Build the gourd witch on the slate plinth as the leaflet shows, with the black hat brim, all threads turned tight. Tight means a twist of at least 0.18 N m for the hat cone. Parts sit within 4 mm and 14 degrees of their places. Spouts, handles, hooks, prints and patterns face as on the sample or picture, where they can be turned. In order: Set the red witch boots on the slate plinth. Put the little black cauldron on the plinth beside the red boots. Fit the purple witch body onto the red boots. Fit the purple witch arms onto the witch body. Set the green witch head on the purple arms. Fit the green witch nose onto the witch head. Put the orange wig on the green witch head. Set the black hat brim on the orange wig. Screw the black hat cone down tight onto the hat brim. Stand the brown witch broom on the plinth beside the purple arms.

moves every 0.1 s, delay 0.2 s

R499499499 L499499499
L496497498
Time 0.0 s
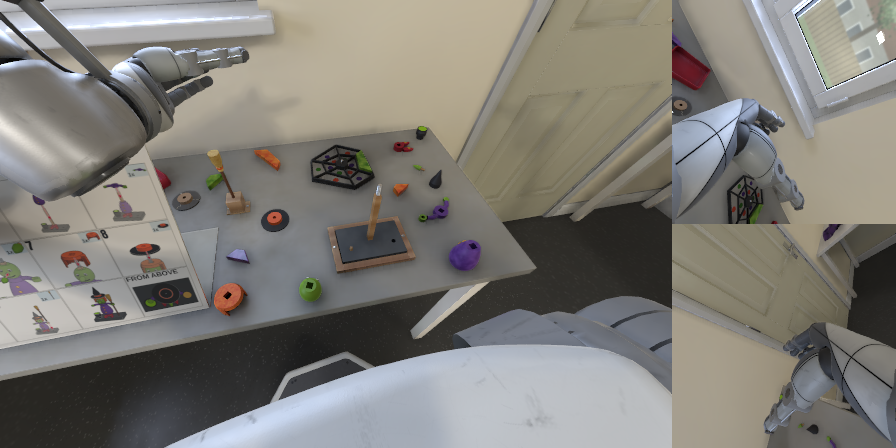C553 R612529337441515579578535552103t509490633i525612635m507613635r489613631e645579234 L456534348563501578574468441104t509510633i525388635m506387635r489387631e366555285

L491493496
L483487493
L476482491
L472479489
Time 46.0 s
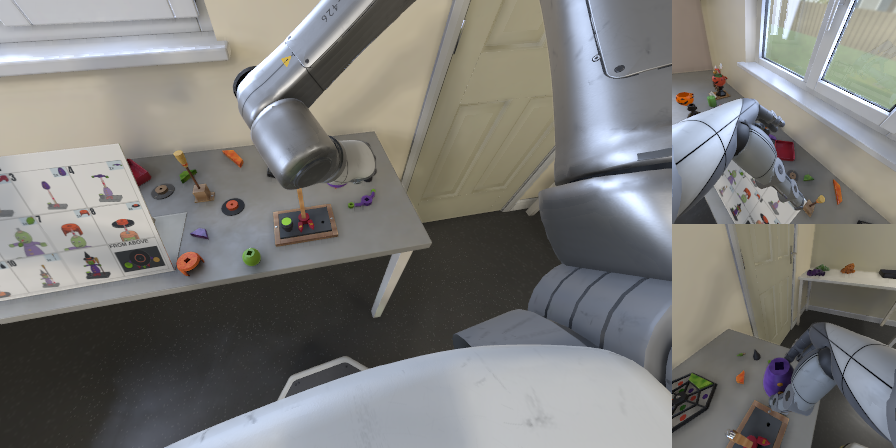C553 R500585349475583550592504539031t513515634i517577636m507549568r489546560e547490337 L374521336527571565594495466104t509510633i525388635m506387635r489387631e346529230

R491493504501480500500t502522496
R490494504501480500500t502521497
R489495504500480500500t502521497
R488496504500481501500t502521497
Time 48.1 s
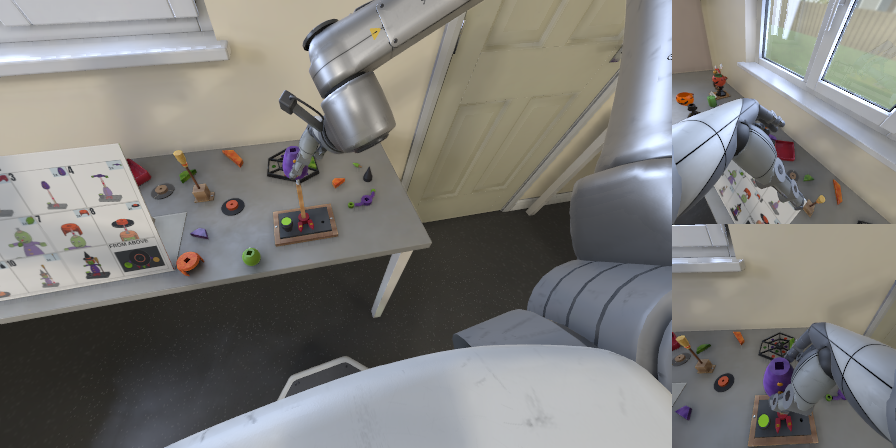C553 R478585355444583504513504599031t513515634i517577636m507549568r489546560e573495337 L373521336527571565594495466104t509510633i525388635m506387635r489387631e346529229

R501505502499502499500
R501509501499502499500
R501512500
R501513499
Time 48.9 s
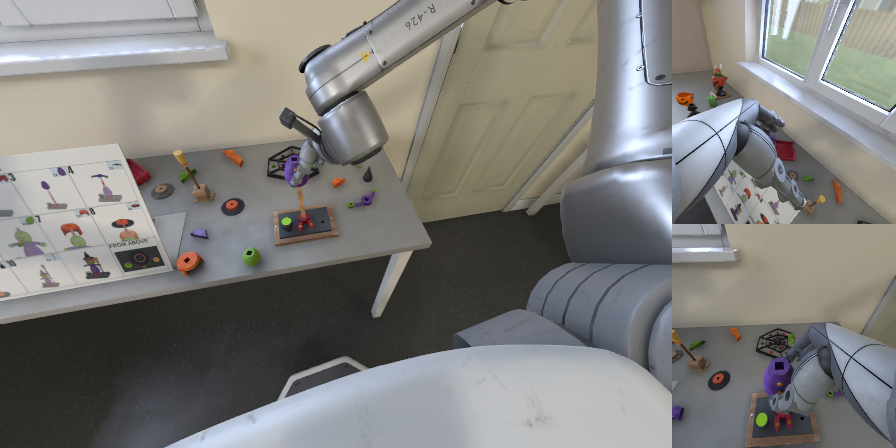C553 R478593356445584504515505599031t513515634i517577636m507549568r489546560e570500341 L374521336527571565594495466104t509510633i525388635m506387635r489387631e346529229

R501526499
R502533499
R502536499
R502537499
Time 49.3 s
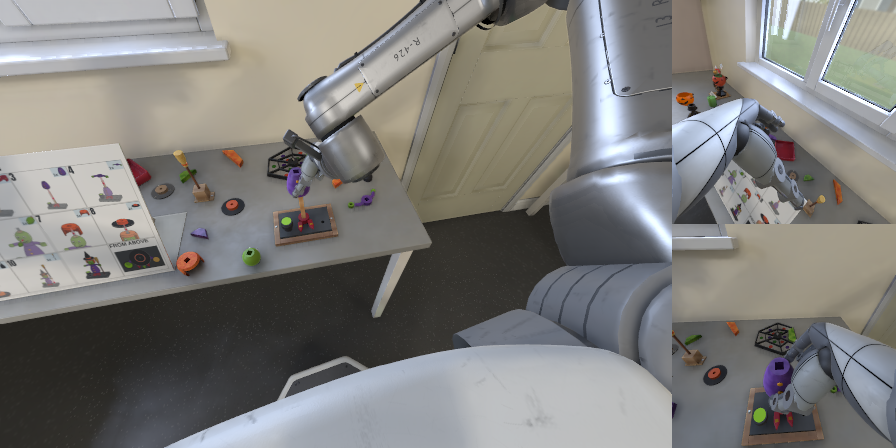C553 R478603356445584504515505599031t513515634i517577636m507549568r489546560e566507345 L373521336527571565594495466104t509510633i525388635m506387635r489387631e346529229

R501536499e487530512
R501531499e489526510
R501524499e492522507
R501517500e495516505
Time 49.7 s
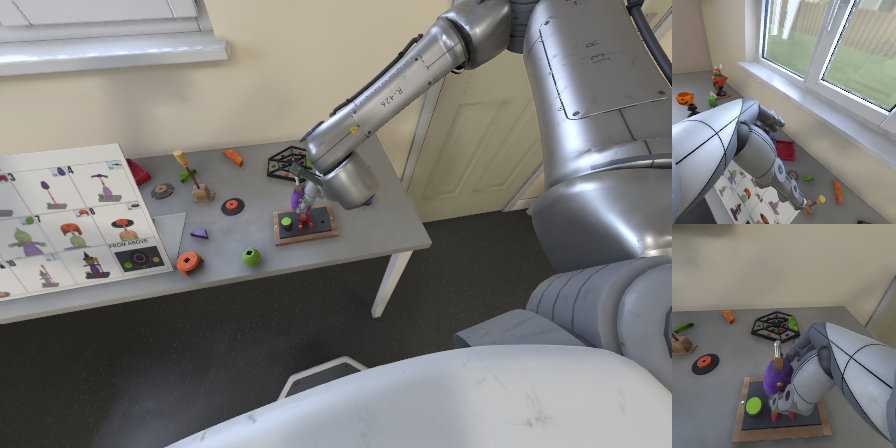C553 R478618355445584504515505599031t513515634i517577636m507549568r489546560e562519350 L374521335527571565594495467104t509510633i525388635m506387635r489387631e346529229

R502512499
hold
R502501499
hold
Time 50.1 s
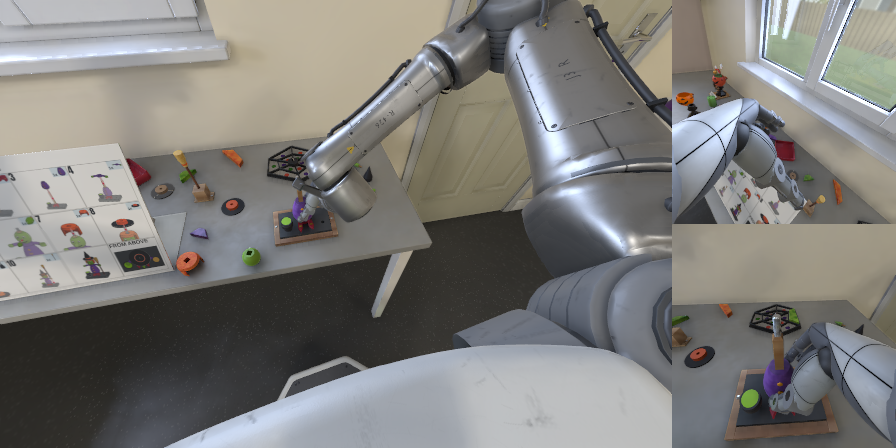C553 R478623356445583504515505599031t513515634i517577636m507549568r489546560e561524351 L374521335527571565594495466104t509510633i525388635m506387635r489387631e346529229

hold
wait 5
Rt504520497i501480495
Rt502510499i500490498
Rt500499500i501500500
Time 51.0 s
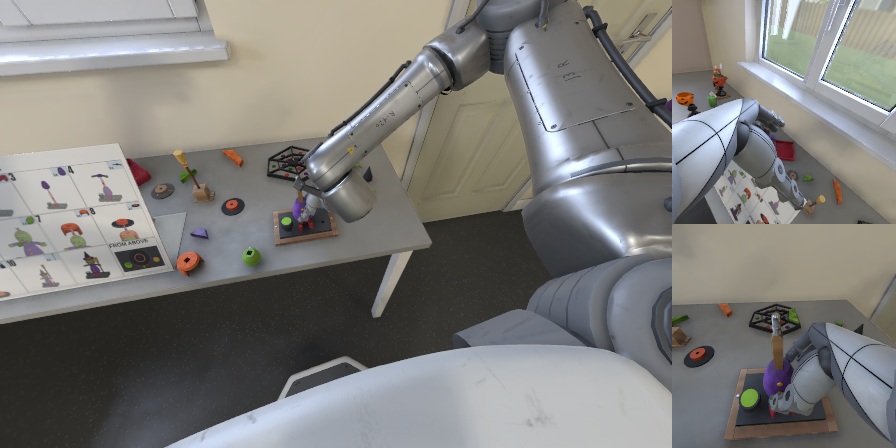C553 R478623356445583504515505599031t513515634i517577636m507549568r489546560e561524351 L374521336527571565594495466104t509510633i525388635m506387635r489387631e346529229

Ri501501500
hold
Rt500499500i500501500
Ri500501500
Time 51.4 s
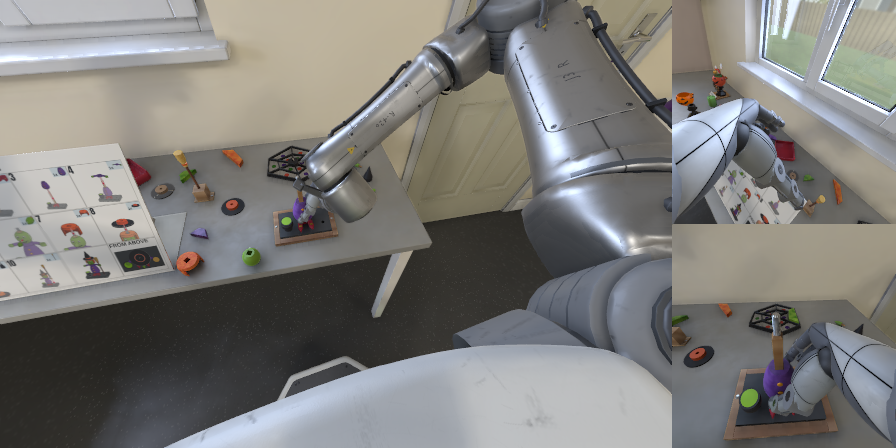C553 R478623356445584504515505599035t512513634i517579636m507549568r489546560e561524351 L374521336527571565594495466104t509510633i525388635m506387635r489387631e346529229

Rt499496500i500506500m500500501r500499501
Rt499494500i500512500m500499506r500498505
R504494499m500498508r500499506
R509488499t500499500i499506500m500498508r500499506
R514480499m500499506r500499506
R517476498t500503500m500500504
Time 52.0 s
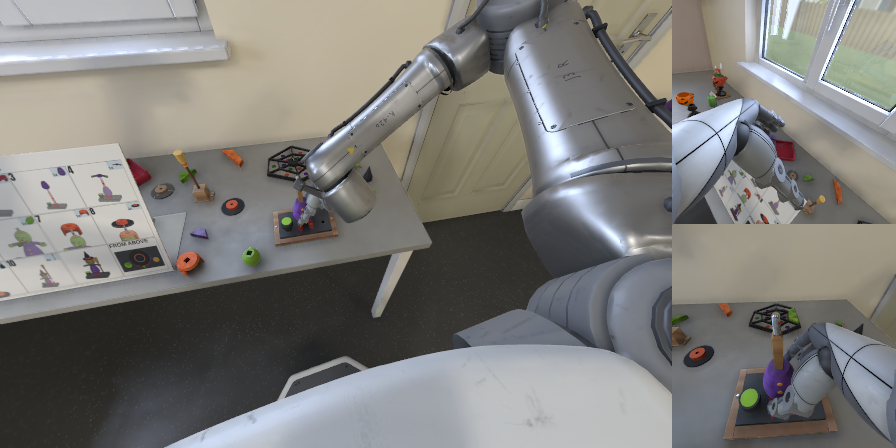C553 R479622355445584504515505599045t511507634i517591636m507547575r489545565e563522351 L374521336527571565594495466104t509510633i525388635m506387635r489387631e346529229

R515478498
R511485498t500502500r500500501
R506492499e505492496
Re500496499
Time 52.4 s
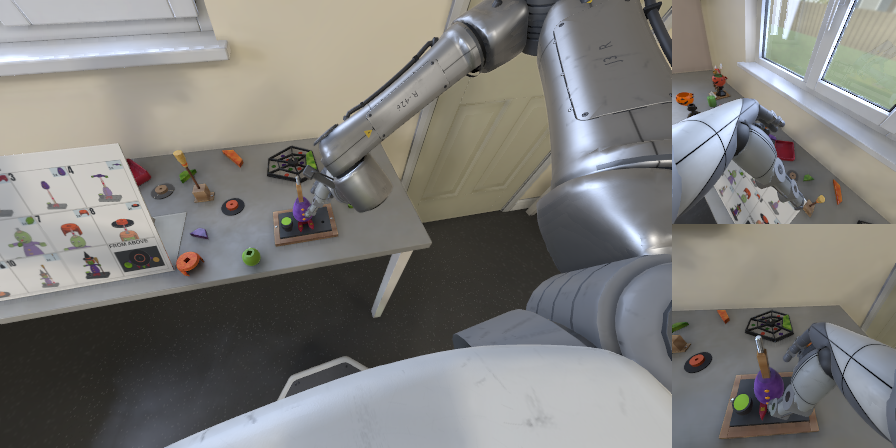C553 R484614355445583504515505599043t512510634i516591636m507547580r489544570e570515347 L374521336527571565594495466104t509510633i525388635m506387635r489387631e346529229

hold
hold
hold
Rt500498500i500503500
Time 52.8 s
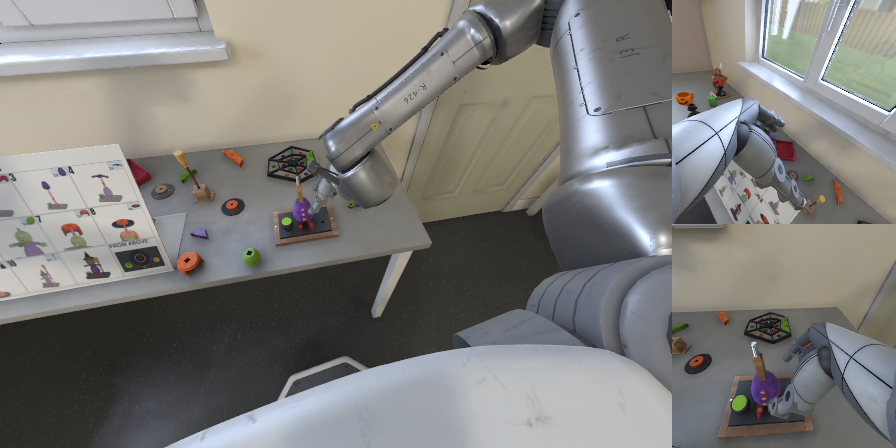C553 R485613355445584504515505599042t512510634i516591636m507547580r489544571e570514347 L373522336527571565594495466104t509510633i525388635m506387635r489387631e346529229

Rt499492501i500510501
Rt498485500i500516499
Rt497483499i500516498
hold
hold
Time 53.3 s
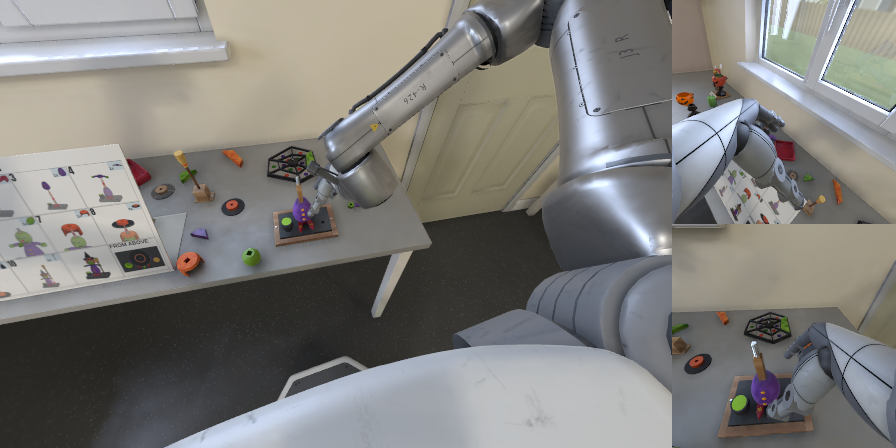C553 R485613355445584504515505599056t510502635i516602636m507547580r489544571e570514347 L373522336527571565594495466104t509510633i525388635m506387635r489387631e346529229

hold
hold
R504499501500505500500t500503501i500498501
R506499502500511500500t501507500i500495501
R509499502500516500500t501510500i500492501
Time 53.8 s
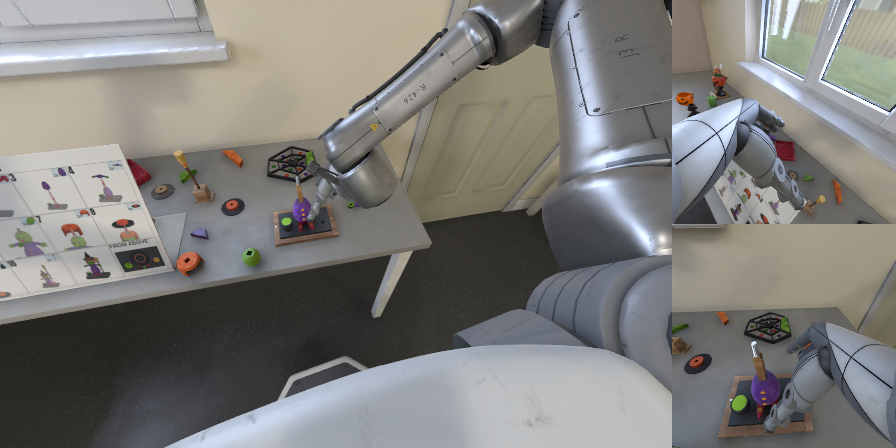C553 R485613355445584504515505599073t509490633i516612634m507547580r489544571e570514347 L373522336527571565594495466104t509510633i525388635m506387635r489387631e346529229

R510500502500518499500t502510500i500491500
R510500503500520499500t501510500i500491500e484505505
R510500503500520499500t502510497i500490499e481505504
R510500503500520499500t502510493i500490495e482505504
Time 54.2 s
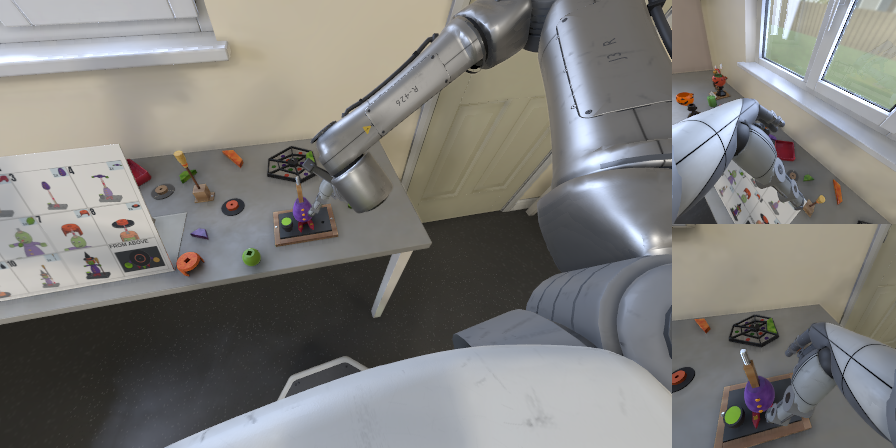C553 R488613357447584515534505594057t510501634i516603635m507547580r489544571e567516348 L373522336527571565594495467104t509510633i525388635m506387635r489387631e346529229

R510500503500520499500t502510490i500490492e484507504
R511500503500520500500t502510491i500491490e484508503
R510501504500520499500t501504496i501491493
R510500504499520499500t500501498i500496496
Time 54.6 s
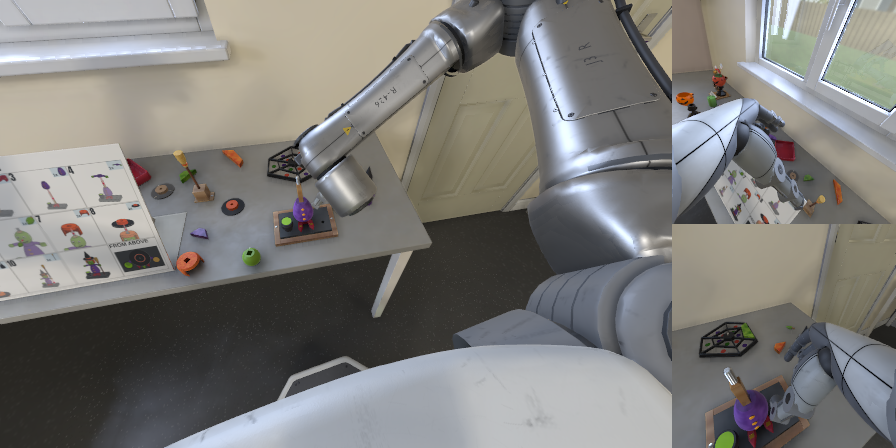C553 R493613359456584530562505578034t514516625i516587629m507547580r489544571e559518350 L374521336527571565594495467104t509510633i525388635m506387635r489387631e346529229

R509501503499520499500i500497499
R510501504500520500500t500501499
R510502504500520500500t500502500
R510501504499520500500t500500501
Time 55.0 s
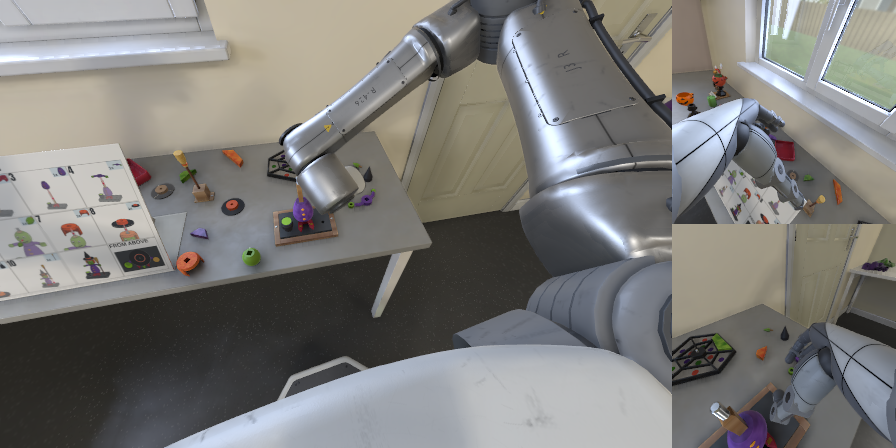C553 R497613361466585540581505558029t514518622i517580623m507547580r489544571e554522351 L374521336527571565594495467104t509510633i525388635m506387635r489387631e346529229

R509501503499520499500t500503500i501496499
R509502504499520499500t500501500i500499500
R509502504499520500500i500499500e494509502
R510502504499520500500t500501500i499502501e491500500
